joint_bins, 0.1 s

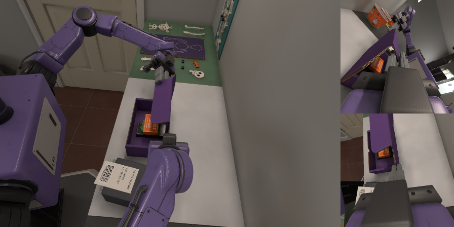R joints 126 64 75 115 -32 -66 -9, 482 -98 173, 21 68 -71, 96 -28 1, 2. L joints 124 48 46 86 55 -96 -32, 510 142 194, -29 -96 0, -69 21 69, 14. Torso joints 556. Base. Camera 380 -375 669, 21 60 -77, 97 -24 8

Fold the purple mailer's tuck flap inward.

128 128 128 128 128 128 128 0 131 127 126 127 131 126 149 35 128 128 128 128
